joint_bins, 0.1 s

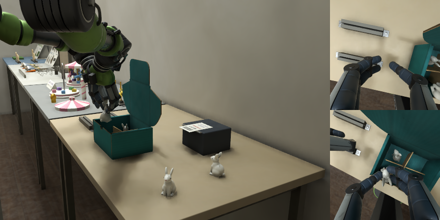R joints -41 -14 95 44 -55 91, 325 72 131, 24 18 -95, 30 -95 -11, 8, tips 0 -12 145, 12 12 147, -12 14 147. L joints 10 -16 95 39 -81 62, 386 203 104, 24 3 -97, -10 -99 -6, 17, tips 0 18 145, 12 -16 146, -12 -16 146. Torso joints 815. Base. Camera -205 -792 382, 65 71 -25, 74 -67 0

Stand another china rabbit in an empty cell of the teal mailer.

128 131 118 131 132 121 0 128 128 128 128 128 128 128 128 128 128 128 128 128 128 128 35 128 128 128 128 128 128 128 128 128 128 128 128 128
